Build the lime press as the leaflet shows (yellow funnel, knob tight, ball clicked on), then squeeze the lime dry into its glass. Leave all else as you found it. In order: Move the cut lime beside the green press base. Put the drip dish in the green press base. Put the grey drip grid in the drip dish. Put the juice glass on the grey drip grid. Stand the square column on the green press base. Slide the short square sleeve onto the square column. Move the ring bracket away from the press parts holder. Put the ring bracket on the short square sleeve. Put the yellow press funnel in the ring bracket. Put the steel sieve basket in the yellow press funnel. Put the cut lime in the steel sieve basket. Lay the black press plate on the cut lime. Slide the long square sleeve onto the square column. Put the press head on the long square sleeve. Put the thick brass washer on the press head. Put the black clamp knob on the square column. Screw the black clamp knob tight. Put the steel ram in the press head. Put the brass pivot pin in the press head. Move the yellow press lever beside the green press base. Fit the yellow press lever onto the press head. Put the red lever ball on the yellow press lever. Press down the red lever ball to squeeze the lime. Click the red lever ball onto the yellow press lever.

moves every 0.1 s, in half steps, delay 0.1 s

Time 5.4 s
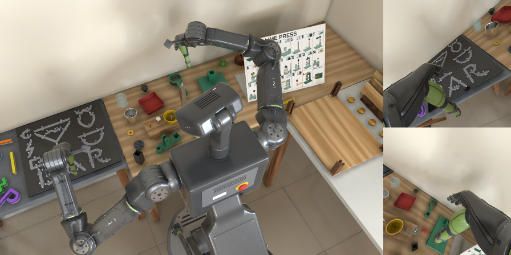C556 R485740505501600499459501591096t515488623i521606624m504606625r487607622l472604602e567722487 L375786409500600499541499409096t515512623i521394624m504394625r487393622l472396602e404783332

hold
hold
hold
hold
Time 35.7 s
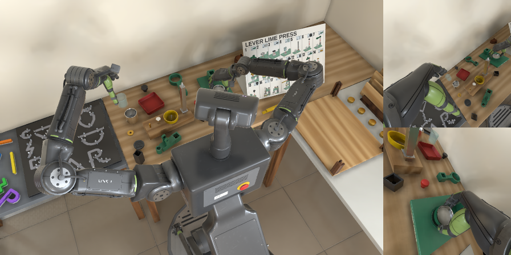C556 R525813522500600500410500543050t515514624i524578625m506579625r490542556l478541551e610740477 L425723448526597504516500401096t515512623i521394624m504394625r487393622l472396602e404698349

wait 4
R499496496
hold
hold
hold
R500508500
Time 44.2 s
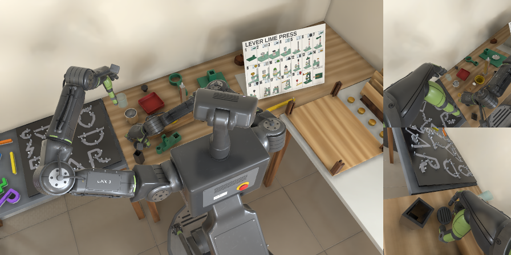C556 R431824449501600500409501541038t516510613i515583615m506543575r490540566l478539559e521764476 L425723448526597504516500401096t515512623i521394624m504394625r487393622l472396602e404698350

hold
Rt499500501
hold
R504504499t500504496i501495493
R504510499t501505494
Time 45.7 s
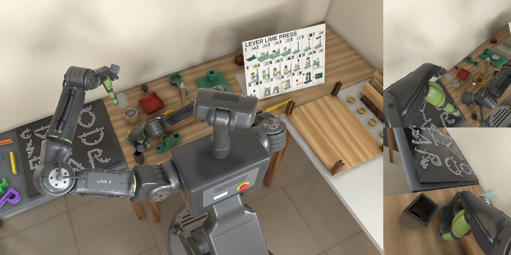C556 R431827449500600500409500541027t516518606i516577607m506544571r490540563l479540557e523771474 L425723447526597504516500401096t515512623i521394624m504394625r487393622l472396602e404698350

R502500500
Rm500500498l500501499e501514496
R502498500
R502494500e503516495
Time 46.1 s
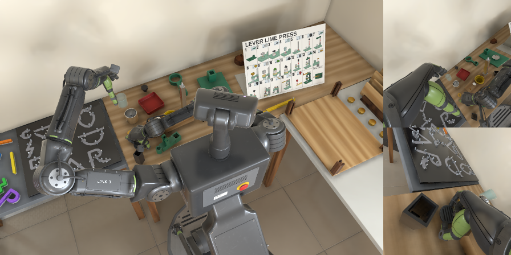C556 R431827449500600500409500542027t516518607i516577607m506544568r490541561l478540555e523772474 L425723448526597504516500401096t515512623i521394624m504394625r487393622l472396602e404698350

R502492500
R503488497
R503480497t500505499i501494499m500501499r500501499l500500499
R502474500
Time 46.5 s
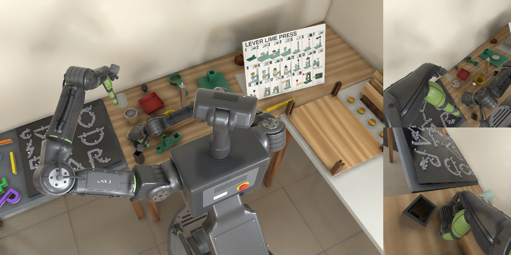C556 R431825449500600500409500542027t516518607i516577607m506544568r490541561l478541555e523774474 L425723448526597504516500401096t515512623i521394624m504394625r487393622l472396602e404698350

R502480500t500506499i501492498m500501498r500501498l500500498
hold
Rt500507498i501491497m500500497r500501497l500501498
hold
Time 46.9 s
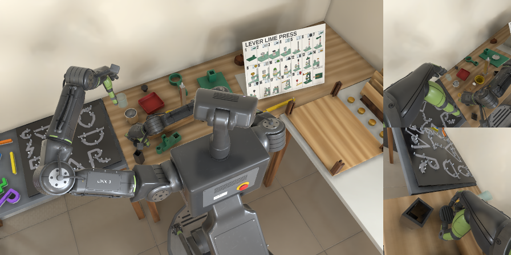C556 R431822449500600500409500542028t516518607i517576608m506545566r490542559l478541553e523772474 L425723448526597504516500401096t515512623i521394624m504394625r487393622l472396602e404698350

R504494499
R516470496
R533444492
R557434489
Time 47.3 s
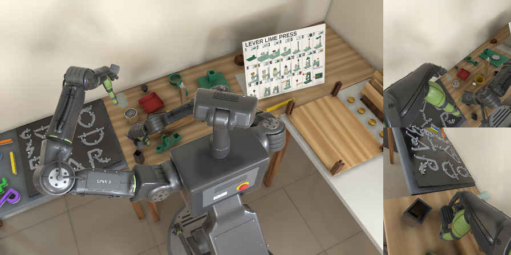C556 R433818448500600500409500541027t516518607i516577608m506545564r490543557l478542552e524771475 L425723448526597504516500401096t515512623i521394624m504394625r487393622l472396602e404698350

R574434484e536468531
R583436486
R586440492
R589448504
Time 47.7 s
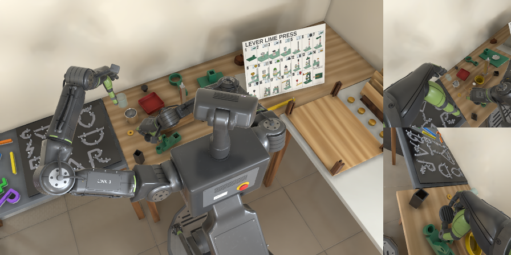C556 R449804446500600500409500542027t516518607i516577608m506545564r490543557l478542552e532765482 L425723448526597504516500401096t515512623i521394624m504394625r487393622l472396602e404698350

R592458517500502498500
R592470534
R591482546e604488525
R589492555e613486516
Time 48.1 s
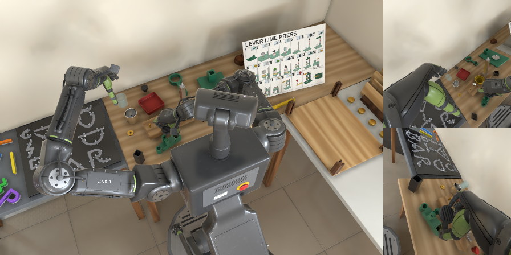C556 R469796451500600500409500542027t516518607i516577608m506545564r490543557l478542552e548761488 L425723448526597504516500401096t515512623i521394624m504394625r487393622l472396602e404698350

R587496562
R585498562
R583498563
R582500561
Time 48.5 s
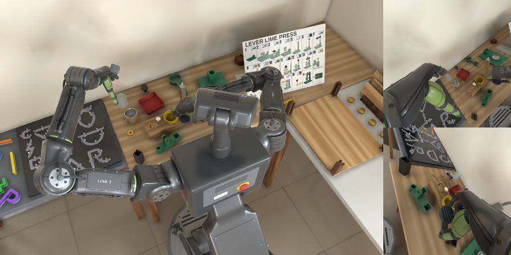C556 R487796465500600500409500542027t516518607i516577608m506545564r490543557l478542552e575760489 L425723448526597504516500401096t515512623i521394624m504394625r487393622l472396602e404698350

R585498562
R581500565
R576504568500502500500
R569510574e580482456
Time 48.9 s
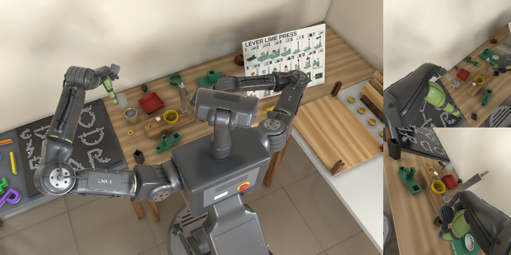C556 R505796479500600499409500543027t516518607i516577608m506545564r490543557l478542552e600758482 L425723448526597504516500401096t515512623i521394624m504394625r487393622l472396602e404698349

R562516580
R551522585
R542528589
R533534589
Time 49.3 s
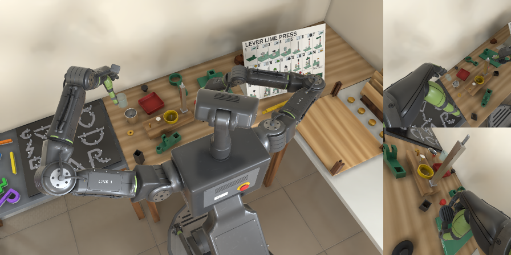C556 R517800497500600499410500543027t516518607i516577608m506545564r490543557l478542552e614755474 L425722448526597504516500401096t515512623i521394624m504394625r487393622l472396602e404699350

R529538590
R524538585502500500500
R521538573
R513538546
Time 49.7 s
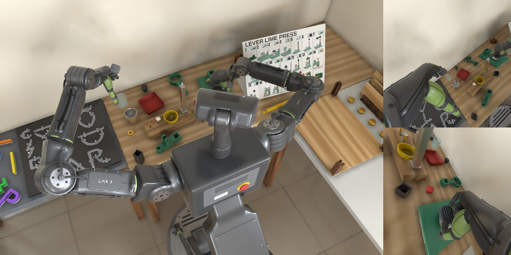C556 R524809517500600499410501543027t516518607i516577608m506545564r490543557l478542552e614758473 L425723448526597504516500401096t515512623i521394624m504394625r487393622l472396602e404699350

R505532519
R503516503
hold
R500498498
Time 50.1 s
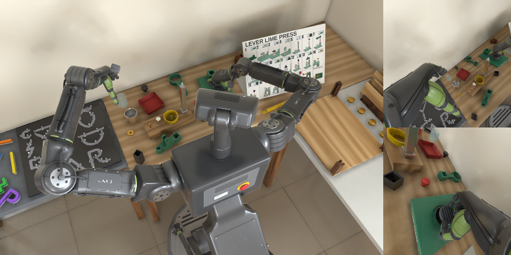C556 R525815522500600500410500543027t516518607i516577608m506545564r490543557l478542552e612760474 L425723448526597504516500401096t515512623i521394624m504394625r487393622l472396602e404699350

hold
hold
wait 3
R499496496
hold
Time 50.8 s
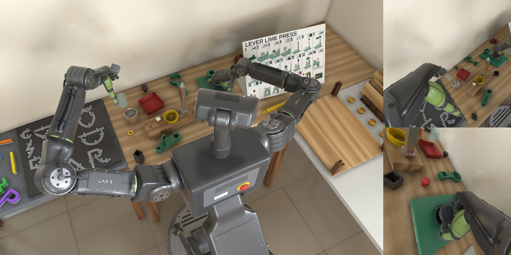C556 R525815522500600500410500543027t516518607i516577608m506545564r490543557l478542552e612760474 L425723448526597504516500401096t515512623i521394624m504394625r487393622l472396602e404699350

hold
hold
R501500498499500504500
R501504498499500506500
R503506497500500508500
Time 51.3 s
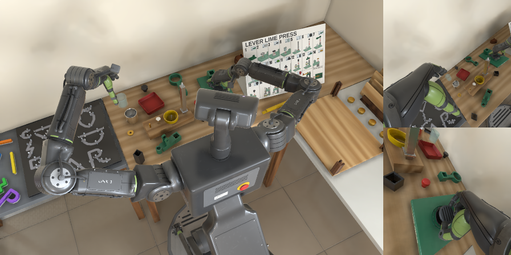C556 R525815521499600499410499543027t516518607i516577608m506545564r490543557l478542552e612760474 L425723448526597504516500401096t515512623i521394624m504394625r487393622l472396602e404699350

R503506497500500508500
R501506498
R501508498499500502500
hold
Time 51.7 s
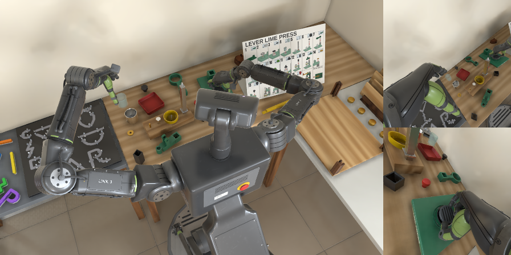C556 R525817521494600499410495544027t516518607i516577608m506545564r490543557l478542552e614761473 L425723448526597504516500401096t515512623i521394624m504394625r487393622l472396602e404699350

hold
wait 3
L500498498
L493500496500498500500
L482502492502496500500
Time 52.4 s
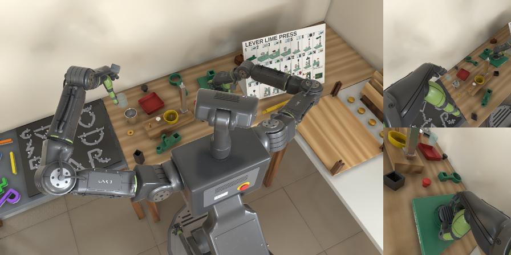C556 R525818521494600498410495543027t516518607i516577608m506545564r490543557l478542552e614761472 L425722448526597504516500401096t515512623i521394624m504394625r487393622l472396602e404699350

Rt499507499m500501499r499500499l501500499 L469504489504494501500
L456508486504490501500e493516477
L444512482505488503500e493520471
L437518478507486503500e490530467
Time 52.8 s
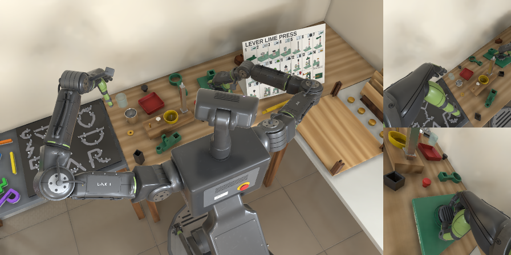C556 R525818521494600498410495543028t515518607i516576608m506545563r490543556l478542551e614761472 L418724446525597508521502402096t515512623i521394624m504394625r487393622l472396602e402702346

L431526477508486500500e487540464
L429532476508486500500e488546466
L428542474506486501500e486552468
L433552477504488499500e485560471
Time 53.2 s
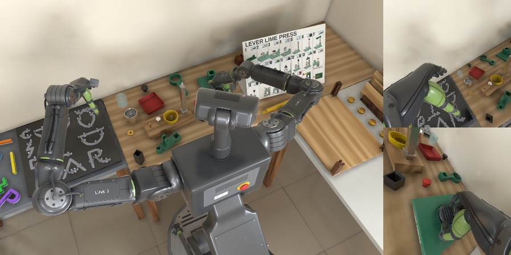C556 R525818521494600498410495543028t515518607i516576608m506545563r489543556l478542551e614761472 L403730441523596516531508405096t515512623i521394624m504394625r487393622l472396602e400710339

R500500500 L439560484504490499500e482566477
L446568490504492499500e482570484
L459574499504496499500e482574492
L474580510504500501500e482572504
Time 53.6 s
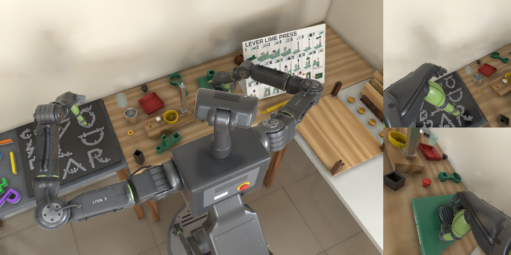C556 R525818521494600499410495543028t515518607i516576608m506545563r489543556l478542551e614761472 L389743438523595521539511409096t515512623i521394624m504394625r487393622l472396602e396725334

L491582523502504501500e481574515
L506580534501508504500e480568527
L521576544501512504500e482566535
Re502498500 L533570552501516506500e484558545
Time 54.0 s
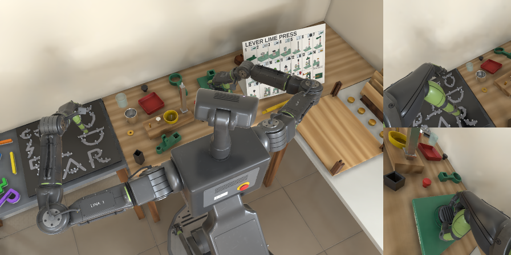C556 R525818521494600499410495543028t515518607i516576608m506546563r489543556l478542551e614761472 L386762442523595523536513408096t515512623i521394624m504394625r487393622l472396602e391741337

L544560557502520510500e484548553
L556550561503522512500e486542561
L561546559501524512500e488532562
L563536557501524514500e491526558
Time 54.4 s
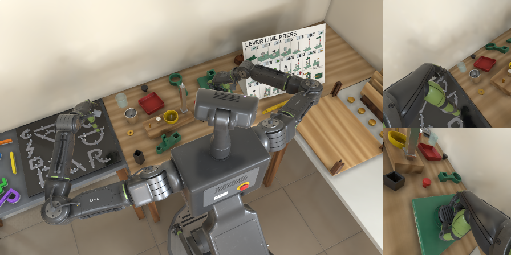C556 R525818521494600499410495543028t515518607i516576608m506545563r489543556l478542551e614761472 L395776455521596520521516404096t515512623i521394624m504394625r487393622l472396602e388753348

L564528553504522516500e493518559
L562522545504522518500e496512552
L556516538504520516500e497504550
L551512533503518514500e498498544
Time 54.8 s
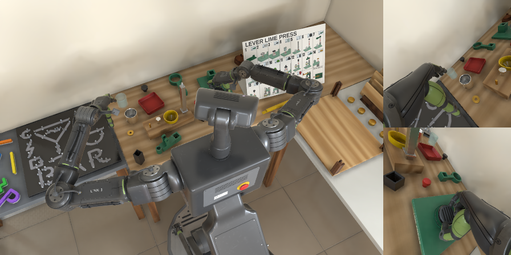C556 R525818521494600498410495543028t515518607i516576608m506545563r489543556l478542551e614761472 L409783467512597519501519402096t515512623i521394624m504394625r487393622l472396602e386757362

L545510526503516514500e499496537
L536504520503512512500e502498533
L526502514502510508500e502500526
L516502508501506506500e499494513
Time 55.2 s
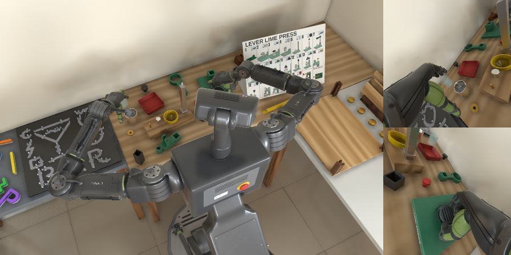C556 R525818521494600498410495543028t515518607i516576608m506545563r489543556l478542551e614761472 L418786473505598519487520403096t515512623i521394624m504394625r487393622l472396602e386757370

Le499496506
L502496500
Rt502507499
hold
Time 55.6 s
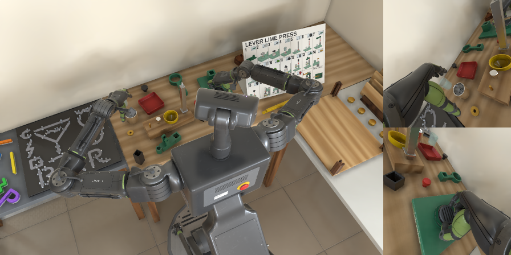C556 R525818521494600498410495543028t515518607i516576608m506545563r489543556l478542551e614761472 L420786475503598520484520403096t515512623i521394624m504394625r487393622l472396602e386756373

hold
L501498498500502500500
Li501500500r500507501l500501500
L500498498i502500500m501500500r500533498l502518507
